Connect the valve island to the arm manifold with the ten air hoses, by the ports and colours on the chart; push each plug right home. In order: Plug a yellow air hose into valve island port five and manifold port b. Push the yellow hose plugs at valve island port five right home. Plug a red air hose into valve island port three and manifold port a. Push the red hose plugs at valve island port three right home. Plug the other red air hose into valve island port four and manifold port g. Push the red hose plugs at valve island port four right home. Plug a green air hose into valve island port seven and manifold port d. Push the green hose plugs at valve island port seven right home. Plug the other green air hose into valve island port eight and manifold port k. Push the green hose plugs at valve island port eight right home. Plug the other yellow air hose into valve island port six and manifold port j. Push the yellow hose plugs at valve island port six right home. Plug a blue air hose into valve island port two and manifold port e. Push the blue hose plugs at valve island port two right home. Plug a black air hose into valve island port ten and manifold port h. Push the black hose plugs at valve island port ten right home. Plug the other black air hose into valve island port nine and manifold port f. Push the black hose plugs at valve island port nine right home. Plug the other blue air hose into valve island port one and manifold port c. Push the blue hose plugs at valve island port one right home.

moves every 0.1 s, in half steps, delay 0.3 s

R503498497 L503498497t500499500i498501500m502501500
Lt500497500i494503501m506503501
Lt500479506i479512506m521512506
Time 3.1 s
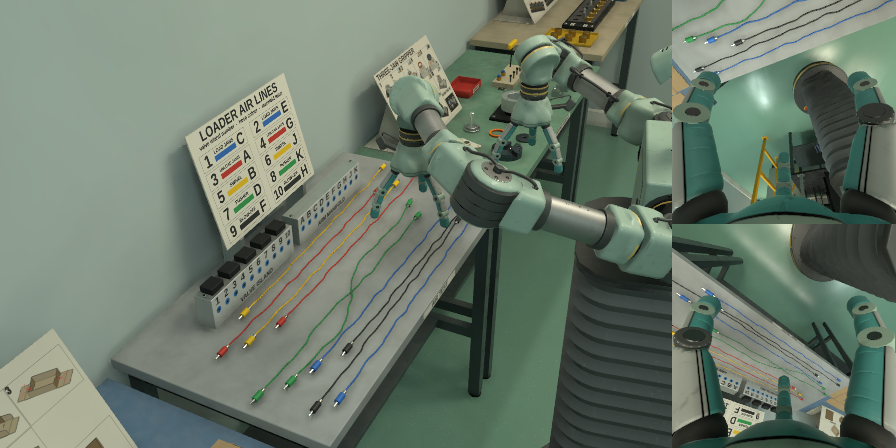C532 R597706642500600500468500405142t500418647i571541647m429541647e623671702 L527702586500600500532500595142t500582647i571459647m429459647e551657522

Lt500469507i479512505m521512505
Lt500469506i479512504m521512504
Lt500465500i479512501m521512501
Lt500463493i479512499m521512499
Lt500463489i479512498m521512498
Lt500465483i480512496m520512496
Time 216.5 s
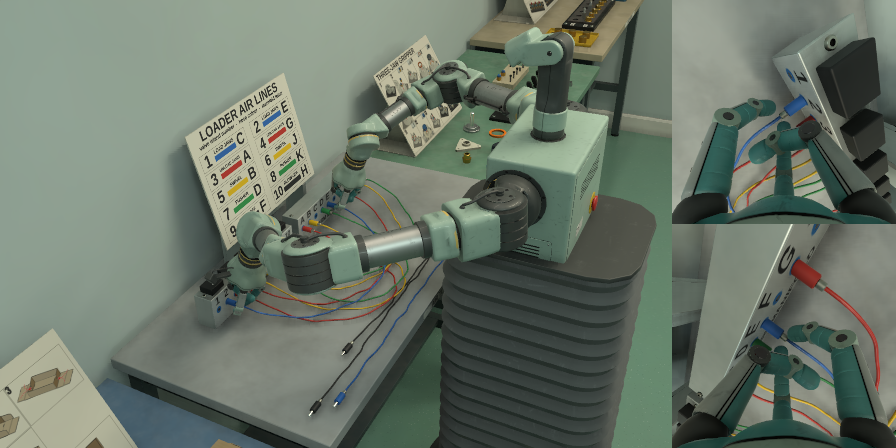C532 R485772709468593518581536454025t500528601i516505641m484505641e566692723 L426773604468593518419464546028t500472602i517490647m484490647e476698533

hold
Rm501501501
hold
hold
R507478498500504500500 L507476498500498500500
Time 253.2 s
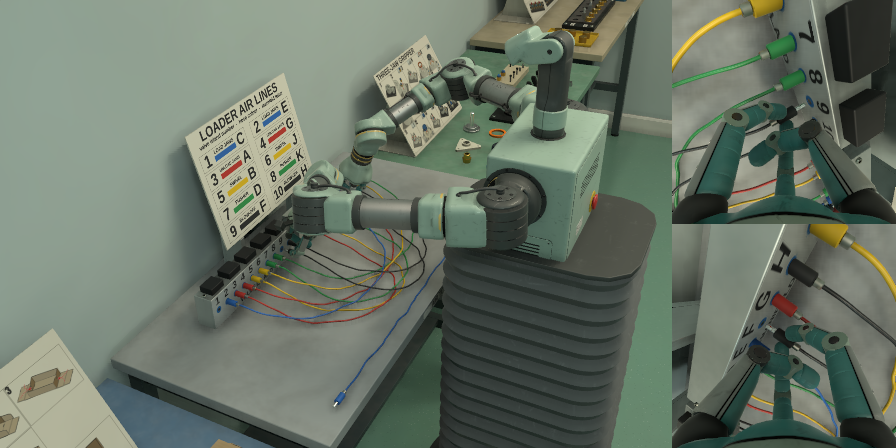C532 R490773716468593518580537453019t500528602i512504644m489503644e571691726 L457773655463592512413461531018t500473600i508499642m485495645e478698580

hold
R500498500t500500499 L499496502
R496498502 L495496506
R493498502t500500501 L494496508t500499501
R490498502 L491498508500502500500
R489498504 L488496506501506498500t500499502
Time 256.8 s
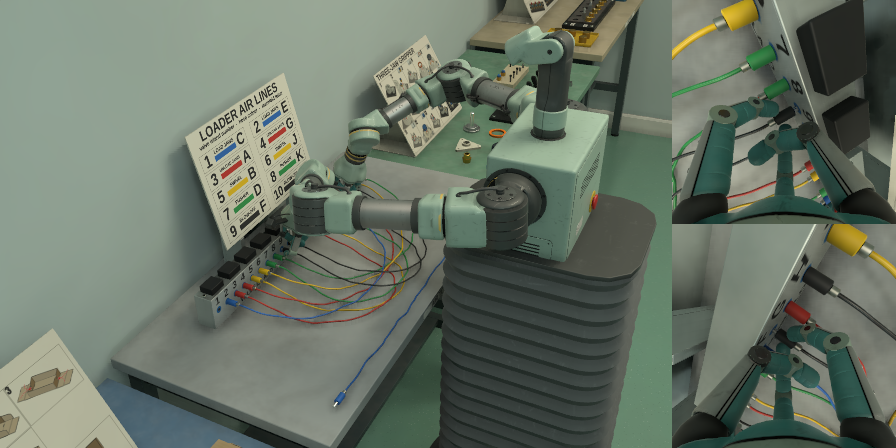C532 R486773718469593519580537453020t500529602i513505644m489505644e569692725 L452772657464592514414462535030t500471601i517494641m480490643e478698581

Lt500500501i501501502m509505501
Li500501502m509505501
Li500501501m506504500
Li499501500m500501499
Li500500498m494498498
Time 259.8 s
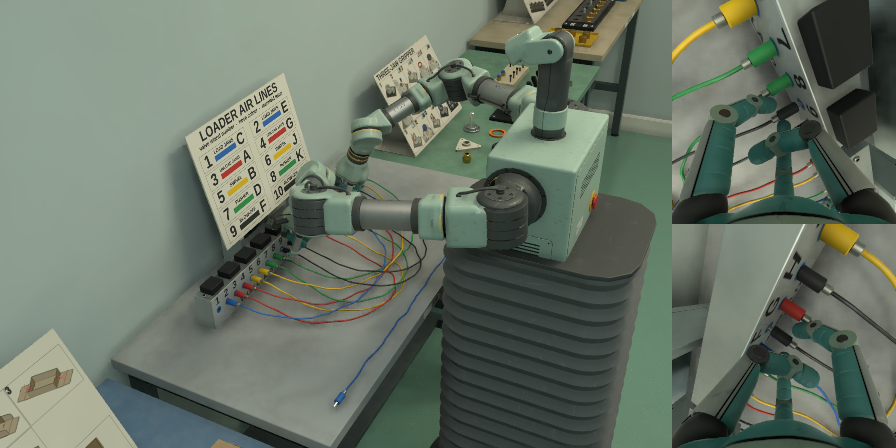C532 R488773718468593518581537454036t500529602i519509646m475514644e570691725 L454773656466593516417463541029t500471602i520493645m485492646e478698579

R505496497i498500501m504499500 Li498499503
L503498497500502500500m501499501
Ri499500501
L503498497
hold
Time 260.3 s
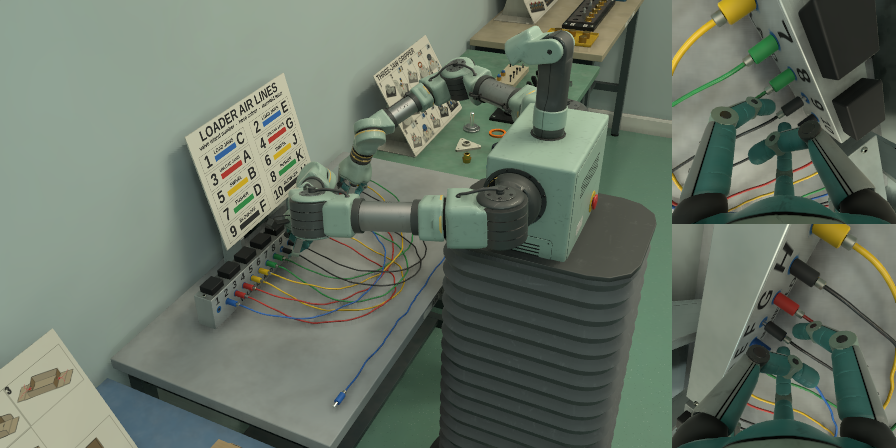C532 R490772716468593518581537454029t500529603i517509646m483510646e571691726 L456773656468593518419464546029t500471602i518491646m483491646e477698577

Ri499500500
Li491504500m508505500
Li482510490m518510490
Li482510489
Li483510488m517510488
Li482507488m518507488
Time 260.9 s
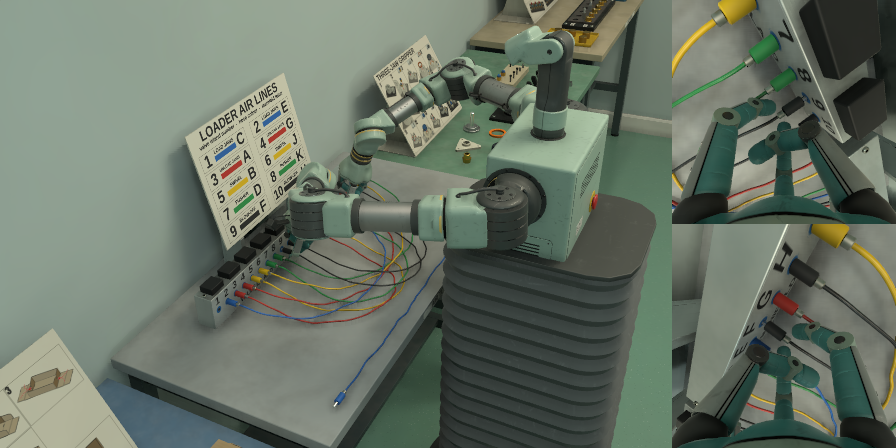C532 R490772716468593518581537454029t500529603i517509646m483510646e571691726 L456773656469593518419464546027t500471602i516491646m484491646e477698577

Li481505487m519504487
Li482503489m518503489
Lt500501499i483502489m518502489
hold
hold
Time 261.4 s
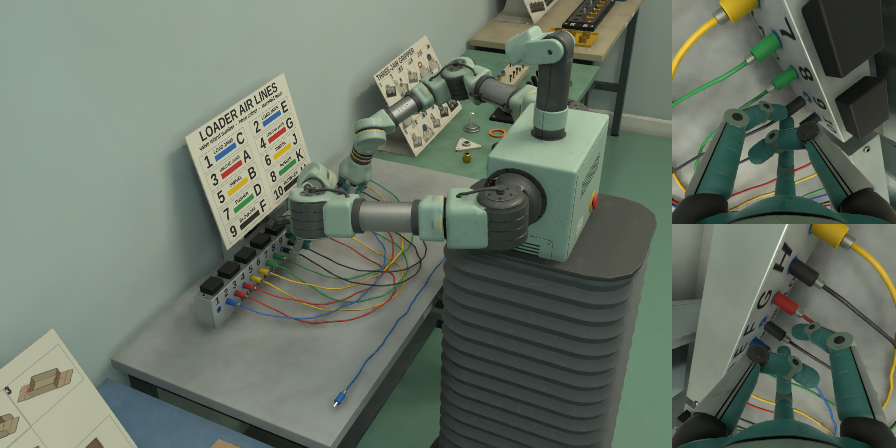C532 R490772716468593518581537454028t500529602i516509646m483510646e571691726 L456773655469593518419464546013t500471602i507500641m492499642e477698577

hold
Ri491495501m509495501
Ri482490490m517490490
Ri482490490m518490490
Ri483491489m517490489
R500496500500500500500i482493488m518493488
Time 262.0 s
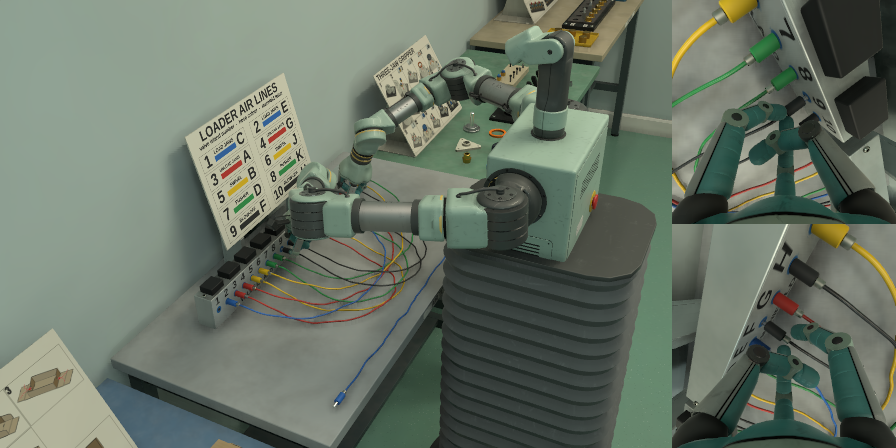C532 R490772716468593518581537454024t500529602i513508647m486508647e571691726 L456773656469593518419464546013t500472601i508499642m492499642e477698577

Ri481495488m519496488
hold
R498496499t500500498i483497489
hold
hold
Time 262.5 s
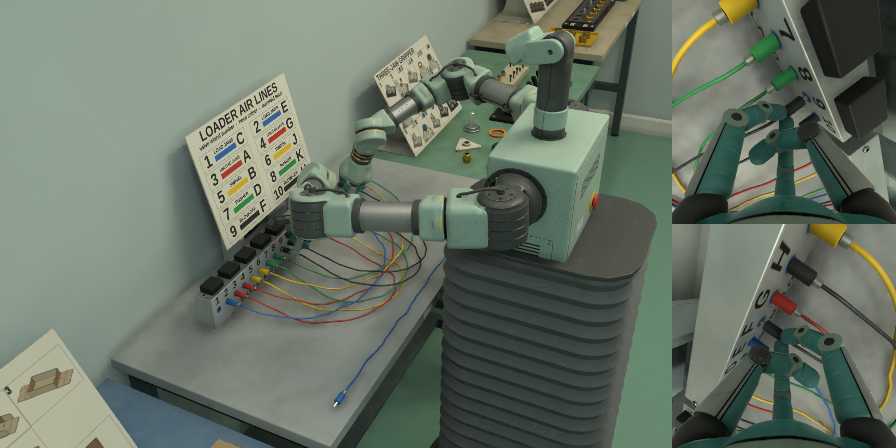C532 R490773716469593518581536454013t500528603i507501643m492501642e571691726 L456773656469593518419464546013t500472601i508499642m492499642e477698577

hold
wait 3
R493496502 L493496502
R486494504 L488494506
R481492508 L481492508
R476490511 L477492512
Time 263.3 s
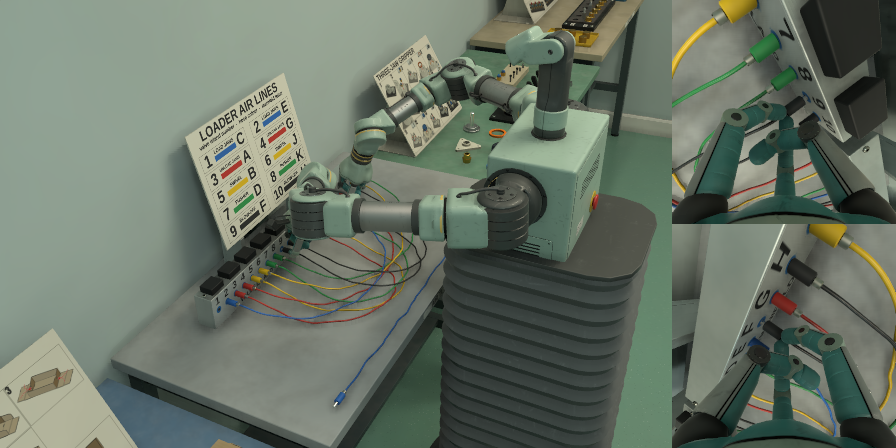C532 R490772716469593518581536454013t500528601i508501643m492501642e571691726 L456773656469593518419464546013t500473601i508499642m492499642e477698577

R473490514 L473490514
R470490515 L472492516
R470490515 L470492515
R473492514 L474492513
R477492512t500500502 L477492510t500499501
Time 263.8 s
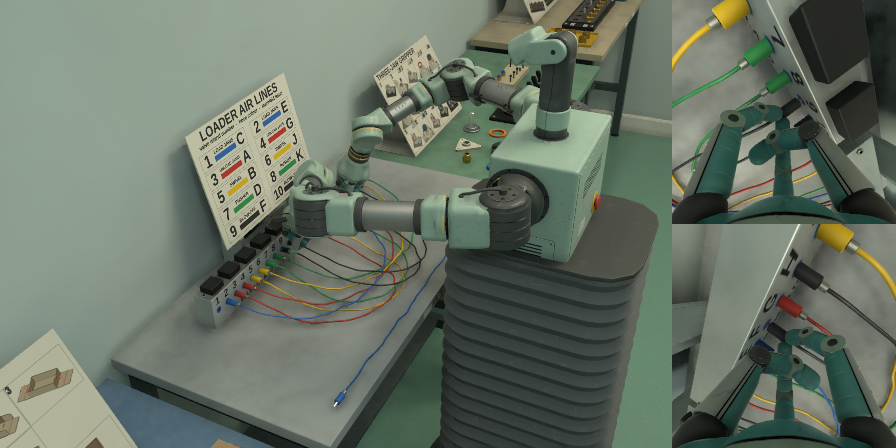C532 R488771718469594518581535454016t500529601i508506644m492506643e569691725 L454772657469594518419465546016t500472601i509493643m493493643e478698579

R481494511 L481494508i482512487m518512487
R496498502 L494498501i482512487m518512487
R511502493 L509504492t500500499
R517506488t500500499 L517506488
R520506488t500499498i482489488 L519506487m518510487
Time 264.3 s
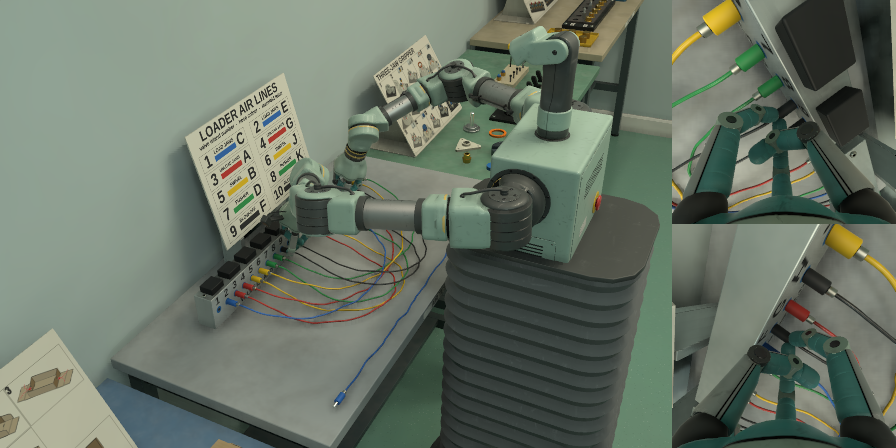C532 R487771718470594517581535454020t500528603i508511644m492511644e568692724 L453771658470594517419465547021t500472602i509489644m492489644e478698580

L516502490
L512500492
hold
hold
hold
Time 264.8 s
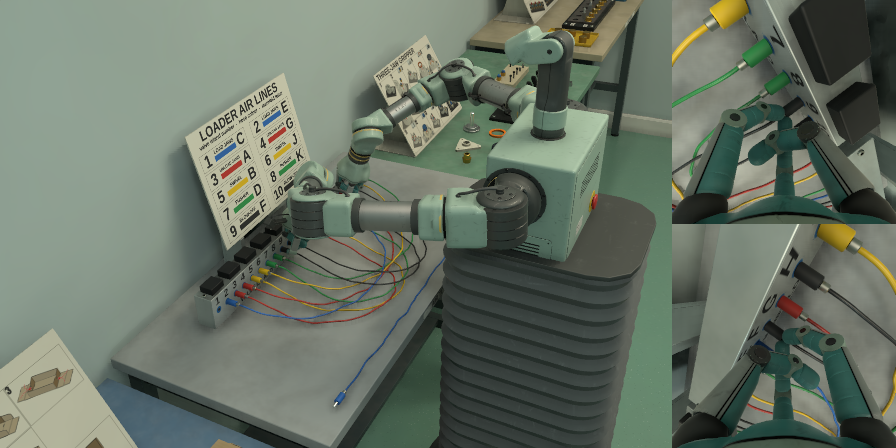C532 R489773717469593518581536454013t500528601i508502643m492502642e571692726 L455773656469593518419464546014t500472601i508498642m492498642e477698578

hold
hold
hold
Lt500500499i509495499m491495499
Li508495499m492495499
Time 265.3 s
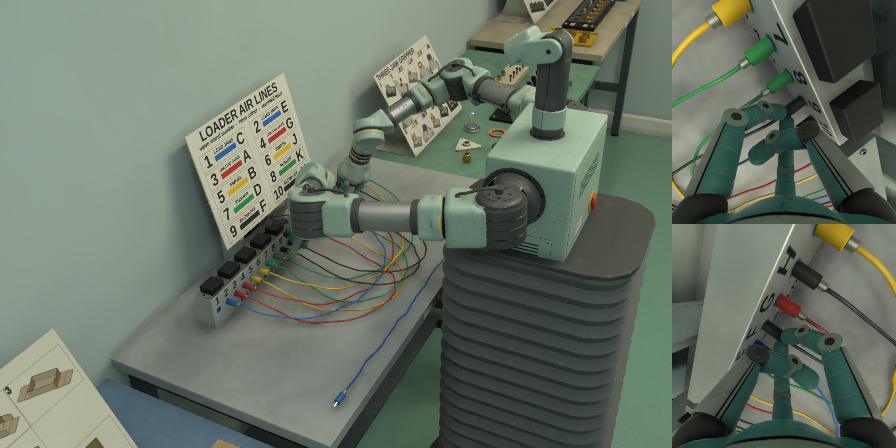C532 R489773717468593518581536454013t500527601i507501642m491501642e571691726 L455773656468593518419464546013t500472601i508499642m492499642e477698577

Li508495499m492495499
Lt500500501i511493503m489493503
Li504495505m495495505
Lt500500502i500497504m499497504
Li497499503m502499503
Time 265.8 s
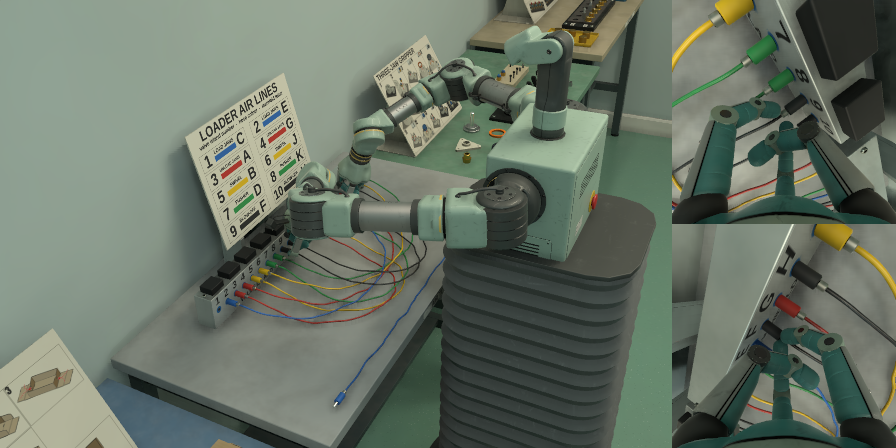C532 R489773717468593518581536454013t500528601i507500642m491500642e571691726 L456773656468593518419464546024t500472600i515495640m485495640e477698577

Li497500502m503500502
hold
hold
hold
hold
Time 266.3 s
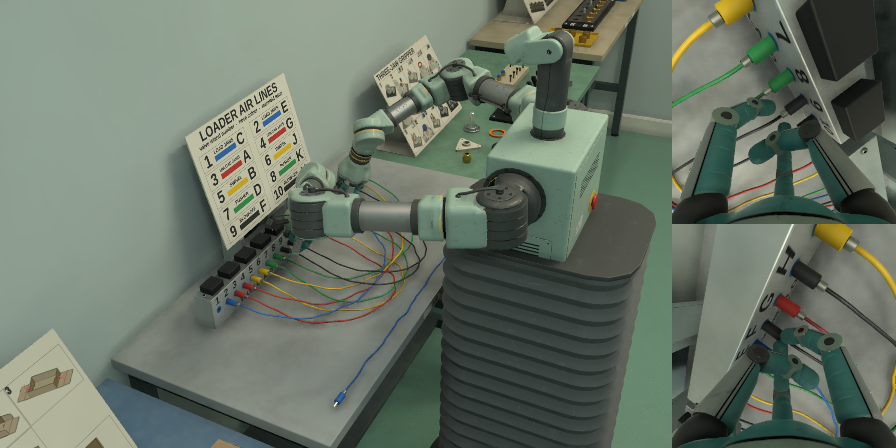C532 R489773717468593518581536454012t500527601i507500642m491500642e571691726 L456773656469593518419464546029t500472602i517490646m483491646e477698577

Ri509505499m491505499
hold
hold
Rt500501501i511507502m489507502
Ri505505504m496505504
Rt500501501i501504504m500503504
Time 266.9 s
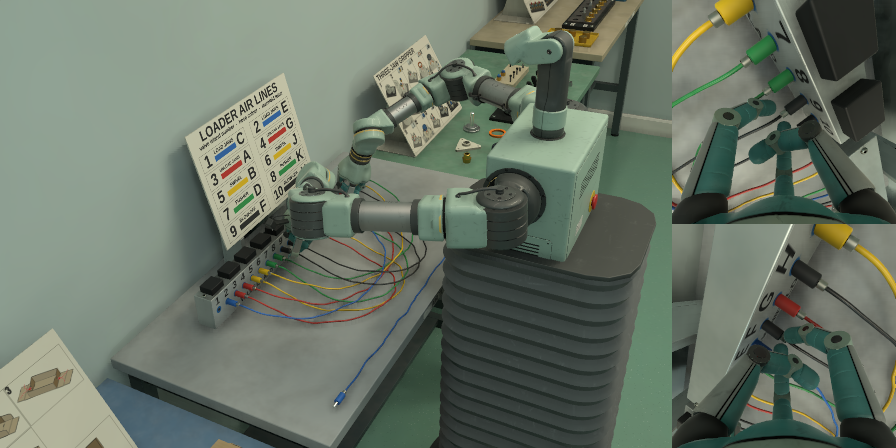C532 R489773717468593518581536454022t500528601i514504641m485504641e571691726 L456773656469593518419464546028t500472602i517491646m483491647e477698577

Rt500500501i498501503m504501503
Ri497500502m503500502
hold
hold
hold
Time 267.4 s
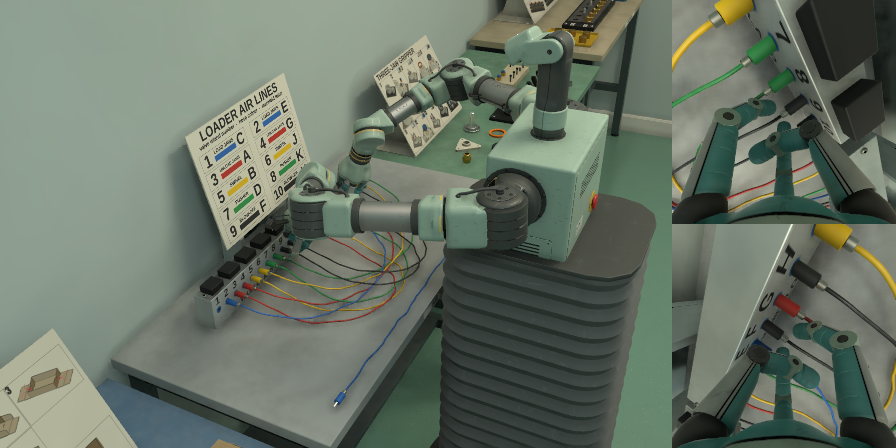C532 R489773717468593518581536454030t500529602i518509646m482509645e571691726 L455773656469593518419464546028t500472602i517491646m483491647e477698577

R507476495500504500500 L504476495500496500500
R515454491500510500500m501501500 L510454488500490500500
R543438486500528500500 L522438451502474501500
R574438478502546501500e524452512 L536438408502458501500
R604454473502560501500e533458516 L546454367500444503500e486452416
R622472470503568503500e531472515 L550472343500436503500
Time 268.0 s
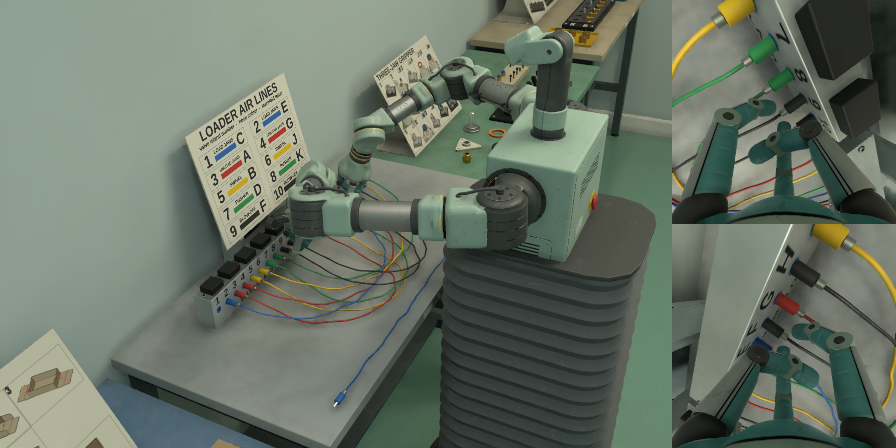C532 R490769716469593519580536452028t500528602i517509646m483509646e572688727 L456769655468593517418464544028t500472602i517491646m483491647e477695576

R630488469502572501500e530484514 L552488328499434502500
R632496470502572501500 L550494324499432502500
R632498470502572501500 L551500323499432502500
R634498472503574500500 L552498321499432502500
R635498470503574500500 L552498321499432502500
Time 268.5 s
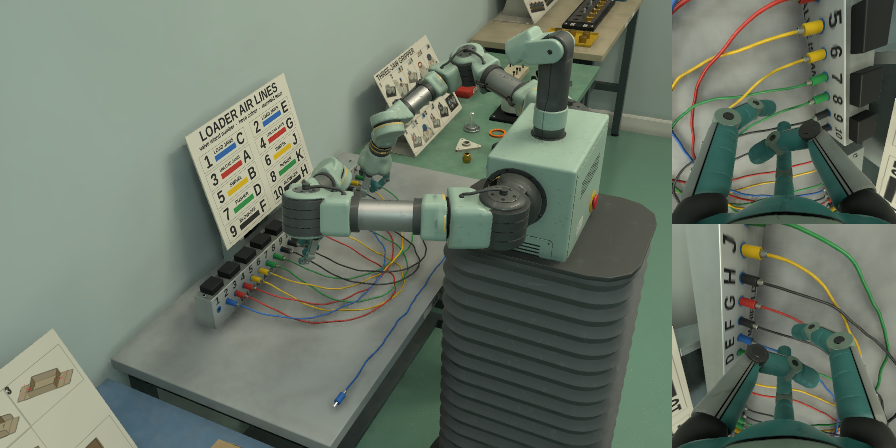C532 R510763712477593530555538426028t500528602i517509646m484510646e579682730 L464762630462592506408462512028t500472602i517491646m483491647e474688558

R635498470503574500500 L552498321497432503500
R633498469503574500500 L552500321497432503500
R632500470504574498500 L552502321496432502500
R632502470504574498500e518514509 L553502324494430498500
R632504470504574495500e519524508 L551506325492428494500
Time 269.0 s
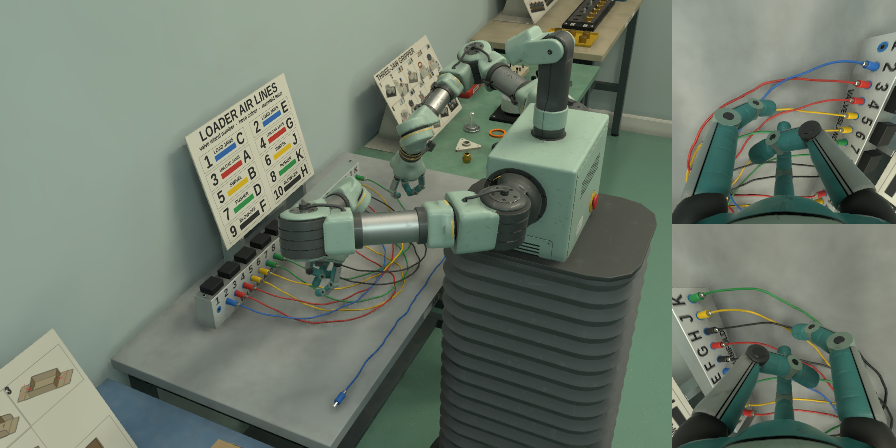C532 R535763707493592538515539409028t500528602i517509646m484510646e584683732 L473762597462592489412461473028t500472602i517491646m484491647e475688537

R631508472503576490500e522530510 L550510327489426491500
R627514474501578483500e528544513 L546514332489426488500
R613524481500572484500e537544515 L541524348491436492500
R598536490502560491500e543548514 L533534370494448501500
R571544501504542501500e544546512 L521542404500464510500
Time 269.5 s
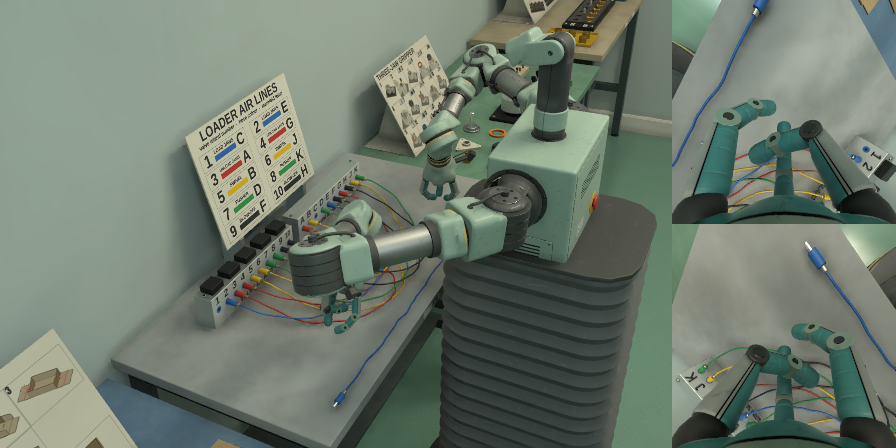C532 R560764701514591539472541413028t500528602i517509646m484510646e589688734 L482764563474592471432461438028t500472602i517491646m484491647e483690513

R549546509505524509500 L508544437503478515500
R528538513504512511500 L502536463
R515526510504506508500 L498526480501494508500
R508514506
hold
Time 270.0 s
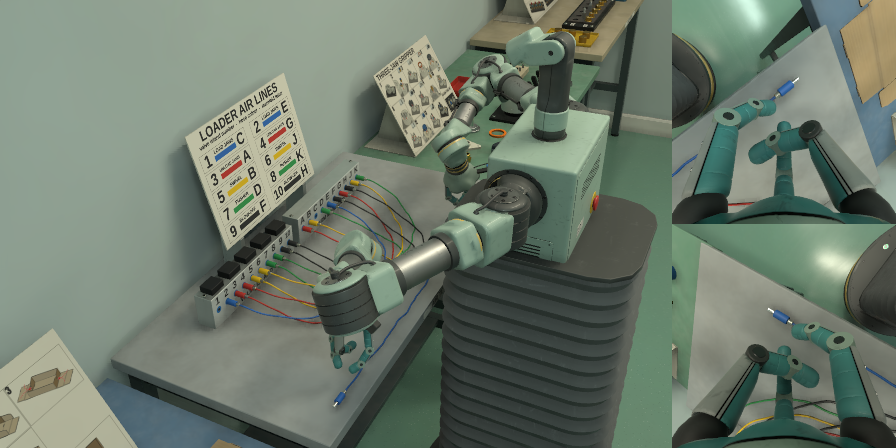C532 R576770700529590533448543427028t500528602i517509646m484510646e595695736 L487770543482591463453459422028t500472602i517491646m484491647e492694498

hold
hold
hold
hold
hold
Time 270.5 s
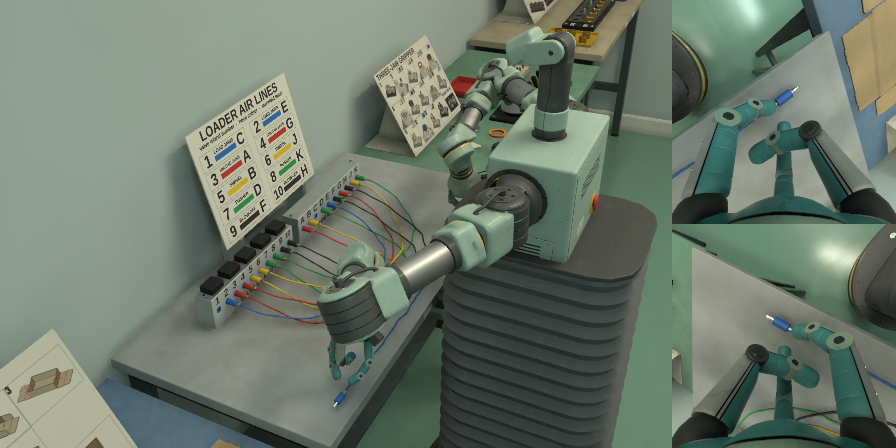C532 R577774701527590533444543429028t500528602i517509646m484510646e598697737 L486774540480591463456458421028t500472602i517491646m484491647e494695497

R502498501 L503498503
R502500501 L502498504
hold
hold
hold
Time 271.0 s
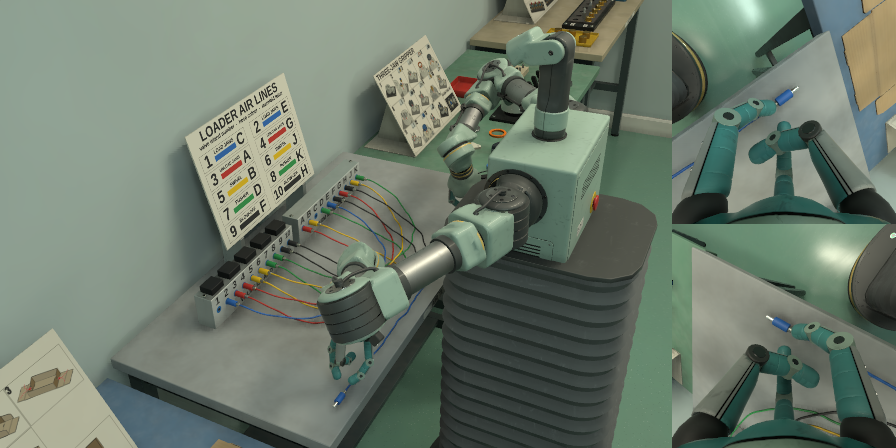C532 R577774701527590533444543429028t500528602i517509646m484510646e598697737 L486774540480591463456458421028t500472602i517491646m484491647e494695497

hold
R503498500
hold
R506502505 L500502490502502501500
R513510516499498502500 L495510475
R515522523 L489522466502504501500
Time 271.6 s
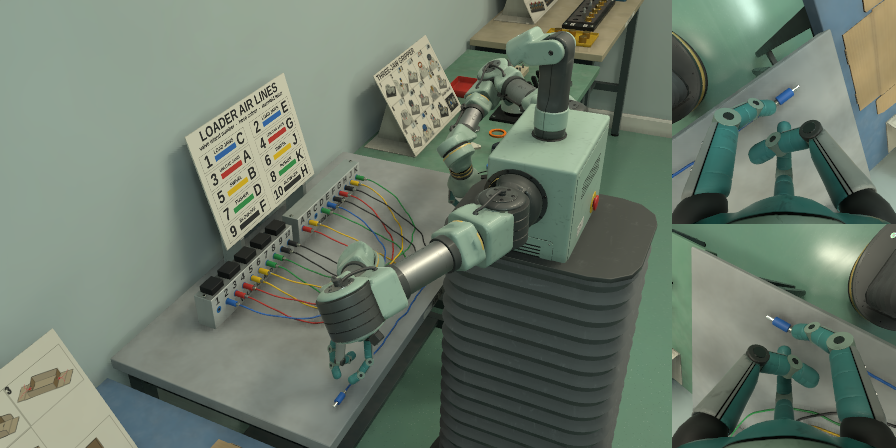C532 R577774701527590533444543429028t500528602i517509646m484510646e598697737 L486774541480591463456458421028t500472602i517491646m484491647e493695497

R516532521 L491532467
R511536514 L493536477
R507532508 L497532487
R502522504 L499522494
hold
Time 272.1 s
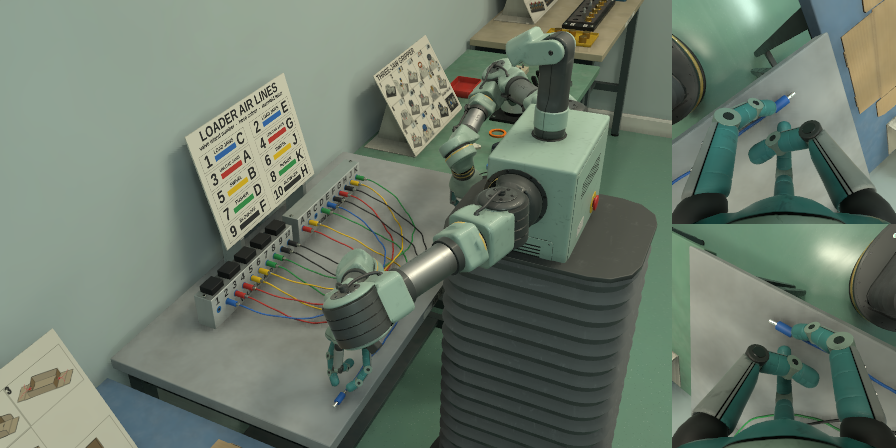C532 R579777704526591533445542428028t500528602i517509646m484510646e603699738 L485777536479591464455458421028t500472602i517491646m484491647e497697493

hold
R503500500 L503500500
hold
hold
hold
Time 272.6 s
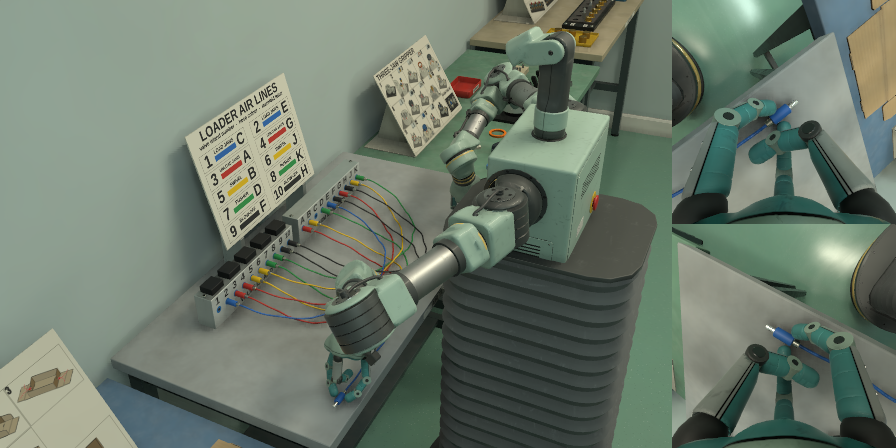C532 R579781705526591533445542428028t500528602i517509646m484510646e603701737 L484781535479591464455458421028t500472602i517491646m484491647e497698493

Li489506495m511506495
Li487507493m513507493
Li487507493m513507493
Li487506492m513506492
Li486504492m514504492
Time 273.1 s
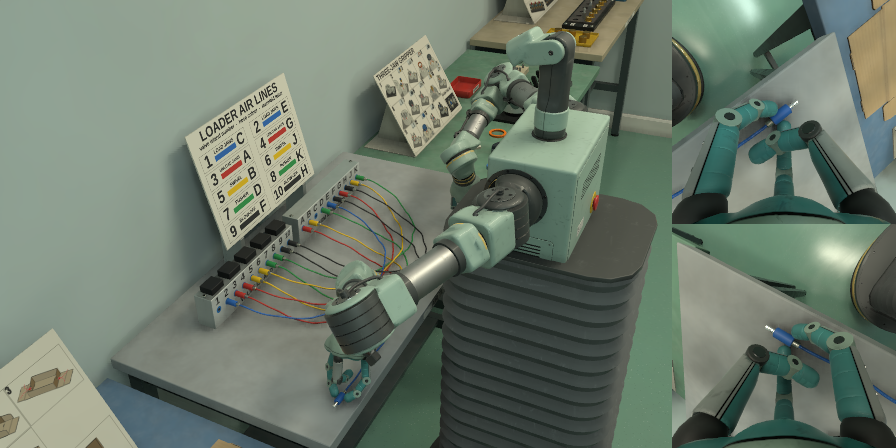C532 R579781705526591533445542428028t500528602i517509646m484510646e603701737 L484781535479591464455458421019t500472602i511494644m489495644e497698493

hold
Lt500500498m514502493
Lt500501497
hold
hold
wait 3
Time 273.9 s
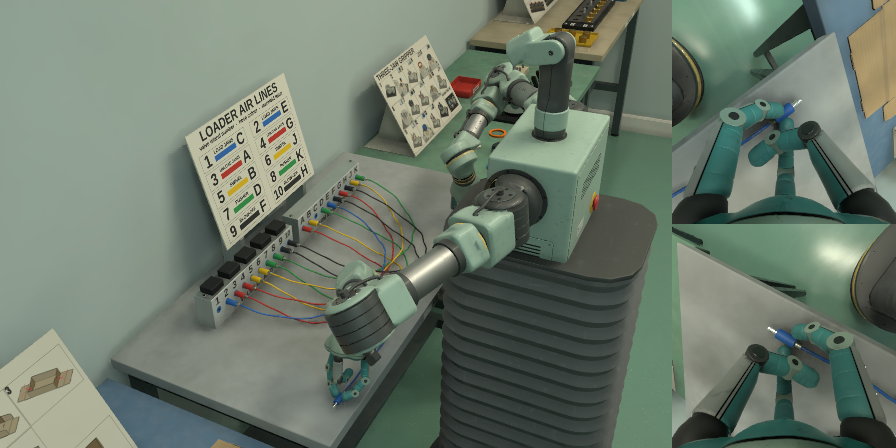C532 R579781705526591533445542428028t500528602i517509646m484510646e603701737 L484781535479591464455458421017t500473599i511497643m489498643e497698493

hold
Ri489494495m511494496
Ri487493493m513492493
Ri487493493m513492493
Ri487494492m513493492
Ri486496492m514495492
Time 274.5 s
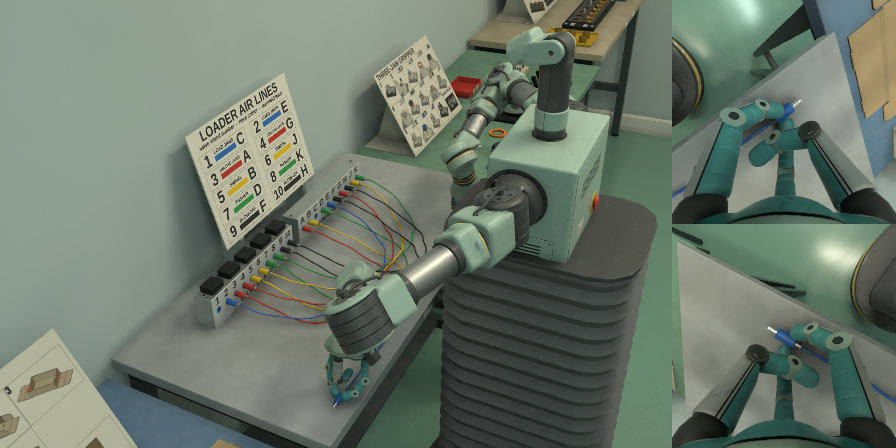C532 R579781705526591533445542428022t500528602i513507645m487508645e603701737 L484781535479591464455458421017t500473600i511497643m489498643e497698493

Ri486498492
Rt500500498m513497492
Rt500499497
hold
hold
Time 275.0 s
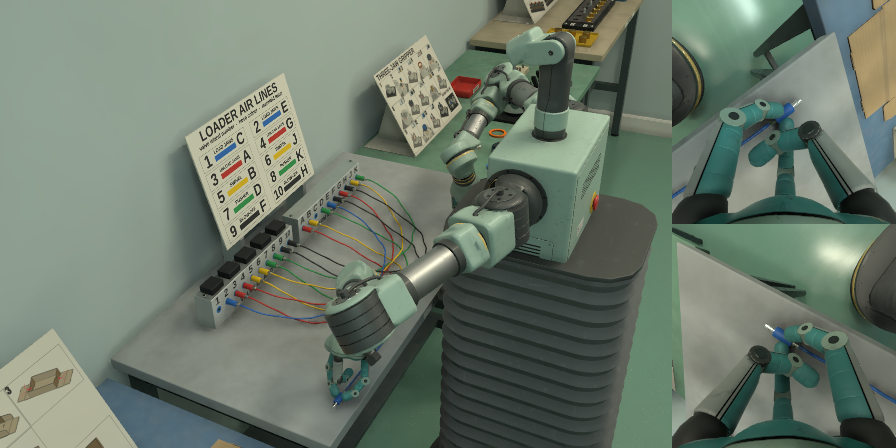C532 R579781705526591533445542428018t500528602i511502643m489503643e603701737 L484781536479591464455458421017t500473599i511497643m489498643e497698493

hold
hold
hold
hold
R503476497 L506474499
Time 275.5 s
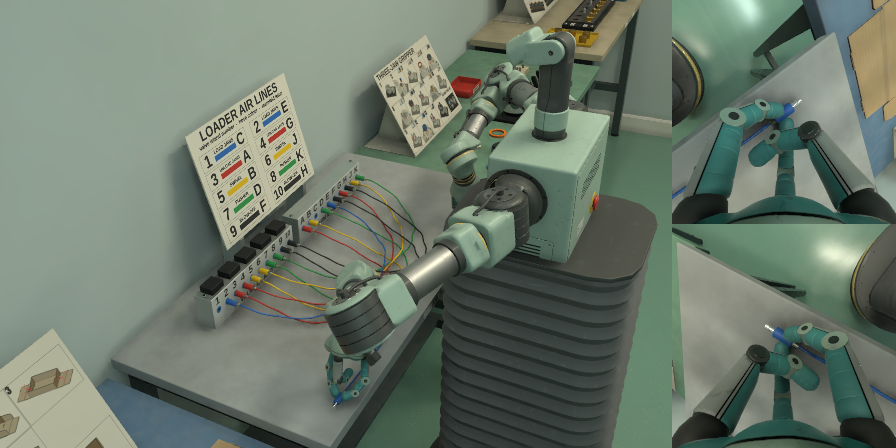C532 R579781705526591533445542428017t500527599i511502643m489503643e603701737 L484781536479591464455458421017t500473599i511497643m489498643e497698493

R498450493500496500500 L505448504498504499500
R476410491497488495500 L492408519498514496500
R446380490493476489500 L473380537499526492500e488448508
R409374491497458495500e455432495 L446372557500544497500e481442521
R381384491500440503500e421400477 L425382573502558501500e476442527
R365412489502428507500 L415410583502570504500
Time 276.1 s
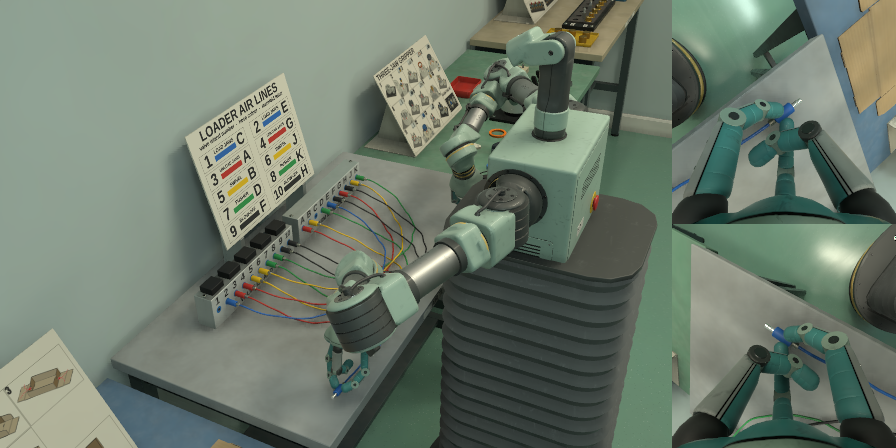C532 R577771704526591533449542425017t500527599i511502643m489502643e601695738 L483771538478591464450458424017t500473599i511497643m489498643e497694492

R355434483502420507500 L412434586502576504500
R352456476501418506500 L411456588500578503500
R351472472500418503500 L414472587502580501500
R352484470499416502500 L415484589502582501500
R352492467499416502500 L418490588502582501500
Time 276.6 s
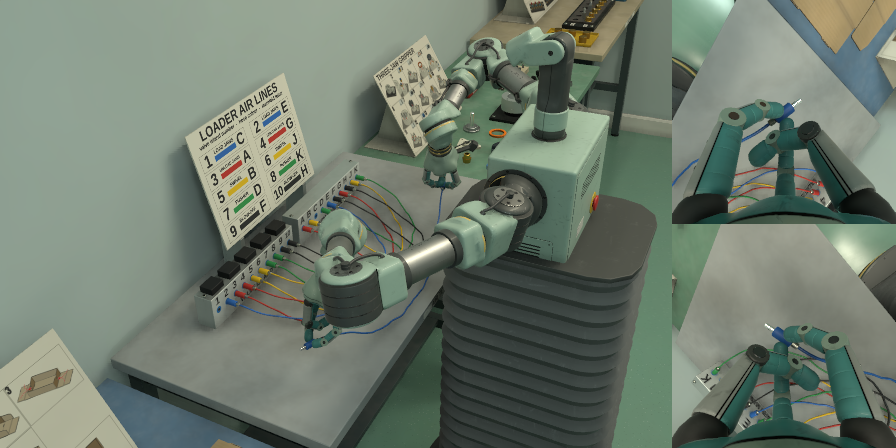C532 R551755702508591540485541410017t500527599i511502643m489502643e586679733 L468754553466591477423459451017t500473599i511497643m489498643e493686498

R352498467497416500500 L418498588500582500500
R350504466499418502500 L417502590500582500500e474494538
R347512469499418502500 L414512590500580500500
R343522471499420502500 L412522593502578501500
R340540476499426502500 L408540595502572501500
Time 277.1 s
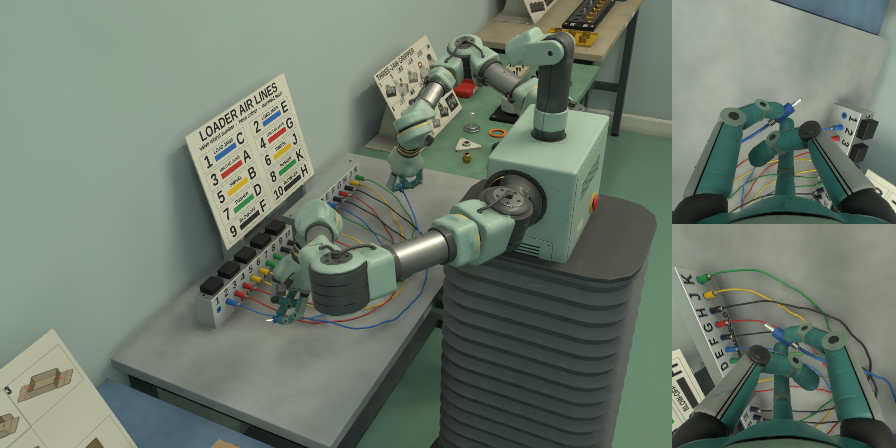C532 R522753696486592538533540415017t500527599i511502643m489502643e572677726 L451753570459591498409459496017t500473599i511497643m489498643e489685504

R343560481499434502500e431558455 L405560595503564500500
R358576491499448502500e437564454 L411574585502550501500
R382582500499462502500e446570459 L421582572502538501500e462546588
R414574510499476502500 L437572552502524501500
R441554516 L451554538
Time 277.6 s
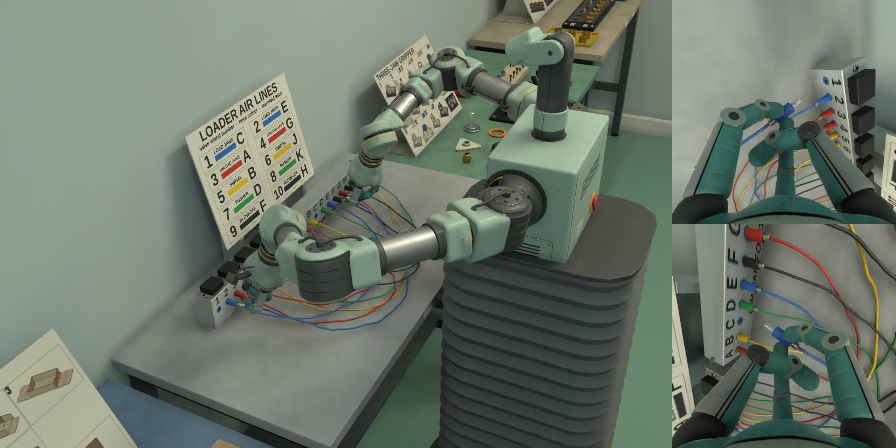C532 R495760691473592528566539436017t500527599i511502643m489502643e563681720 L435760586463592515415460534017t500473599i511497643m489498643e483686513

R463534517 L468532523
R480518512 L481516513
R491506508 L491504508
R496500505
hold
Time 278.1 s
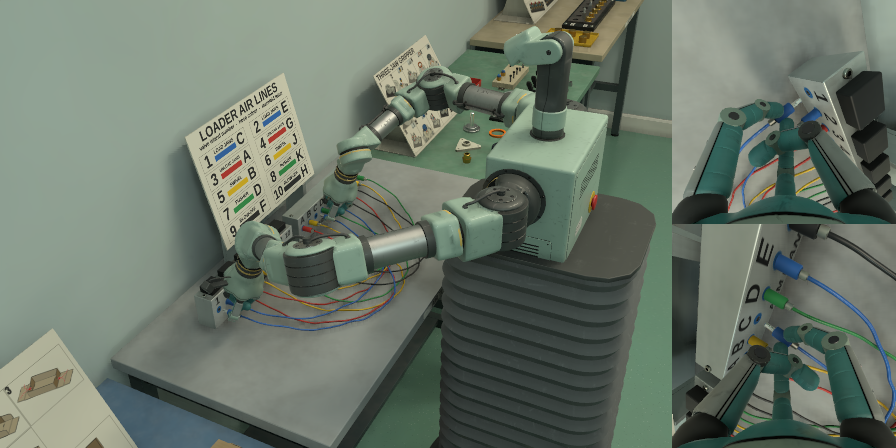C532 R479772693469592523575539446017t500527600i511502643m489502643e555691713 L424772596465592520420460545017t500473599i511497643m489498643e478693525

hold
hold
hold
hold
hold
R504496501
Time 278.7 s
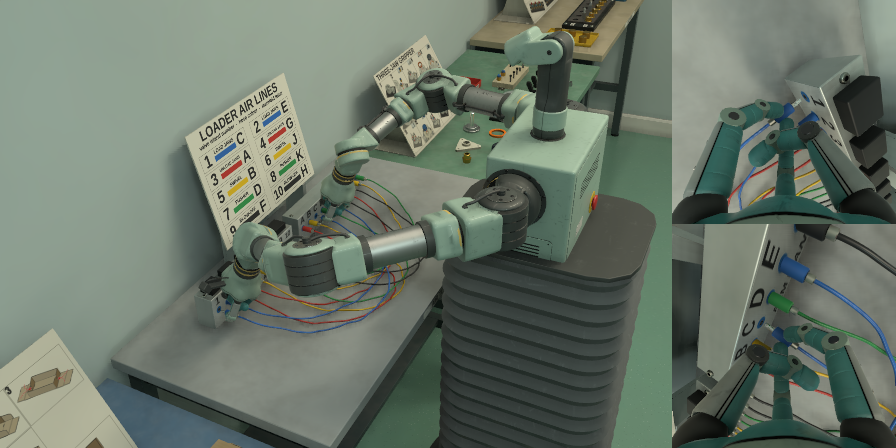C532 R478772694469592523574539446017t500527600i511502643m489502643e554693713 L423772596465591520421459545017t500473599i511497643m489498643e478694527

L504496501
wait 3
R502498501t500501502 L500496503t500499503
R498500499 L498496506t500499501
R497500500t500501503
R497500500500498500500 L499496504
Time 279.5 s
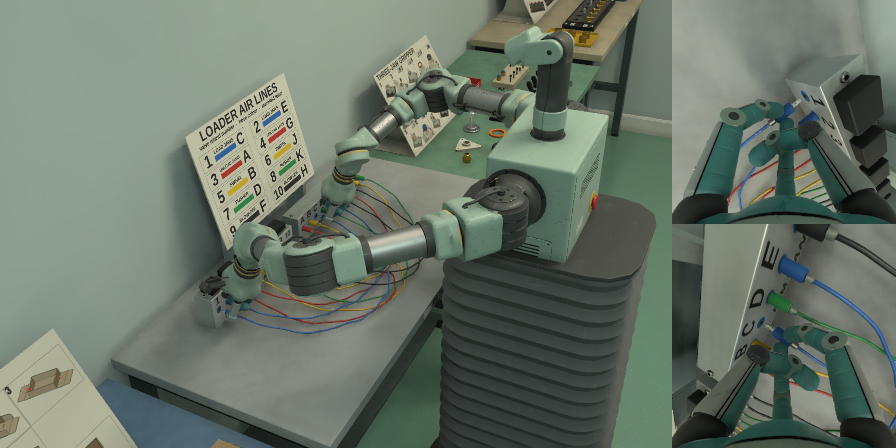C532 R478772694469592523574539446017t500527599i511502643m489502643e554693713 L423772596465591520420460545017t500473600i511497643m489498643e478694527

R495498503 L497496503
R493498505500496500500t500500499 L496496505t500500501
R492498509500492500500 L492496507498502499500
R494496511498488499500 L491496508
R497496510498488499500
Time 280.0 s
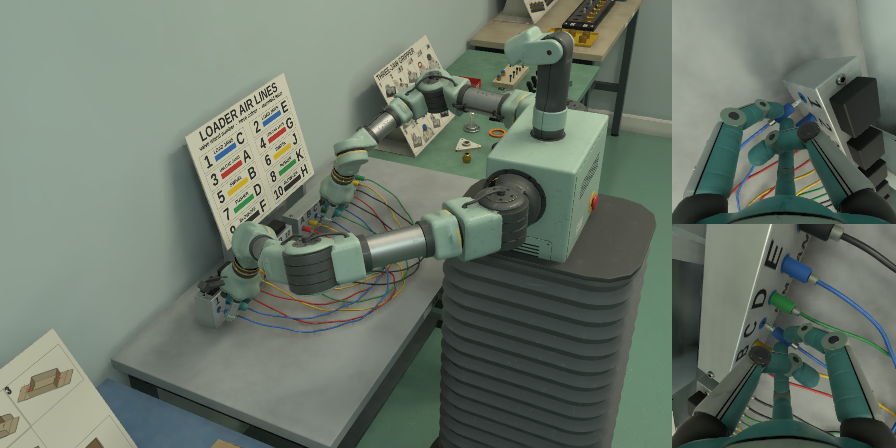C532 R477773694469592523575539446018t500528603i511502643m489502643e554693712 L422772597465591520420460545018t500472600i511497643m489498643e477694528

L496496505498500499500
hold
hold
R500498503
hold
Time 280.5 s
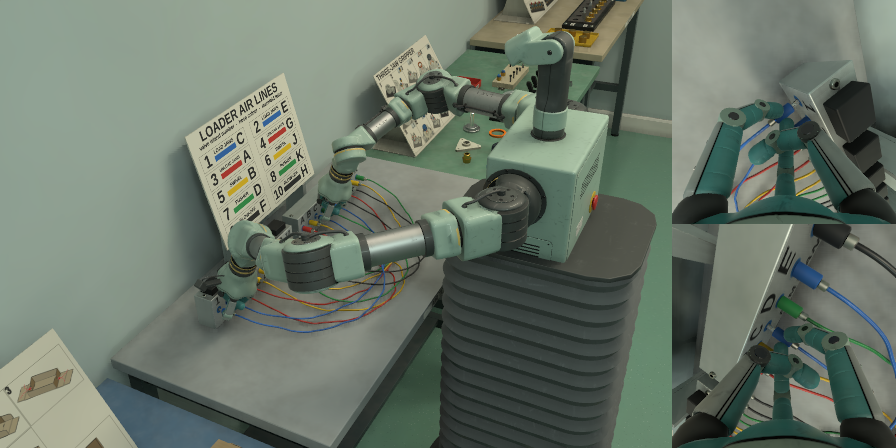C532 R476772695468592520578538451018t500528602i511503643m489503643e554693713 L421772598466592520420461546018t500472602i511497643m489497643e477694530

R500498503
R497496507500496500500 L496494505
R492494509500494500500 L492492507
R490494512 L488492508
R488494511 L487492510
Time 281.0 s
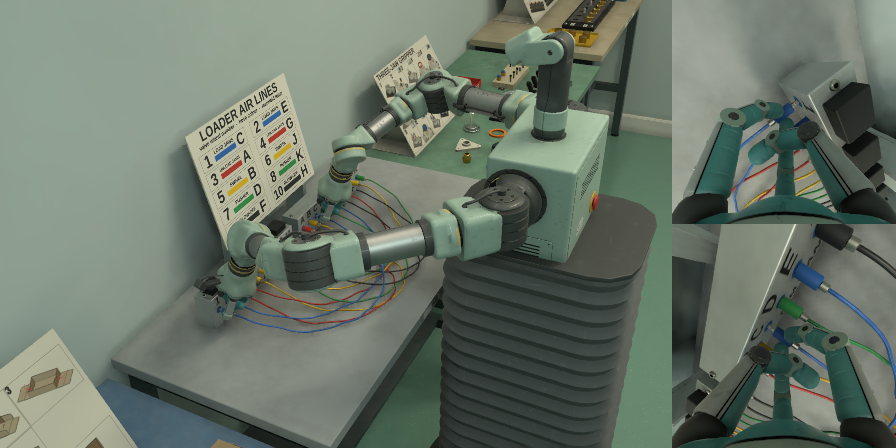C532 R476772695468593520578538451018t500528602i511503643m489503643e554693713 L421772598466592519420461546018t500472601i511497643m489497643e477694530

hold
L493494505499500502500
R500498503 L499496502
R504500501 L504498498
R506500499 L506500499
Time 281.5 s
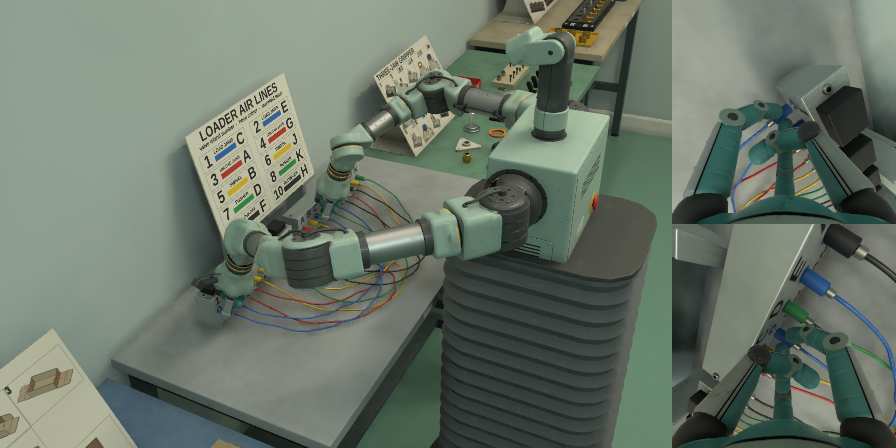C532 R474772696468593519580537453019t500528602i511505643m489505643e554694713 L419772599467592519420462546019t500472602i511495643m489495644e476694532

hold
hold
L503496500500500500500
L503496500
hold
